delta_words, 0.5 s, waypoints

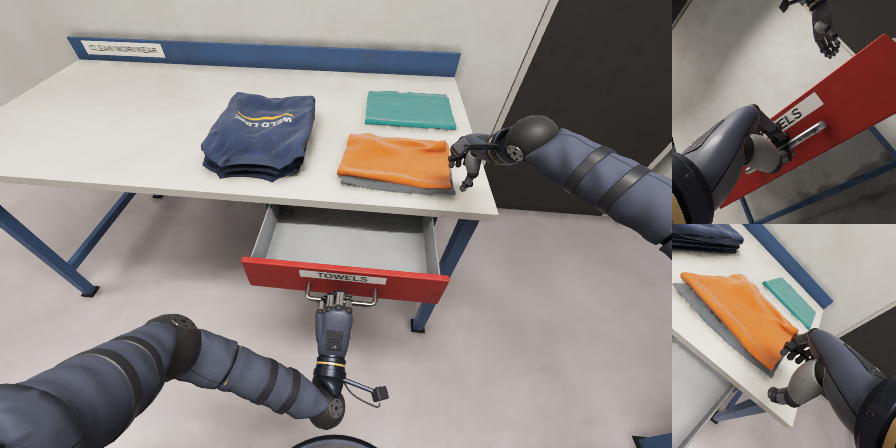R 283 457 553, -1 99 15, -9 -15 99, 55, tips 15 12 125, 21 82 125, 4 82 126, -13 82 121, -27 85 110. L 22 656 344, 10 43 90, -5 91 -42, 0, tips 15 -35 124, 21 -49 125, 5 -50 123, -13 -50 122, -28 -51 110. Base. Head 6 49. Camera 1358, 0 75 66, 100 0 0

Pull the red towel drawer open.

R near 1 open 1t500500500i500499500m500500500r500499500l500499500 L left 3 up 1 near 26 tipaway 0t503470487i498517492m500503498r501505498l501503499 B500500500 E500500
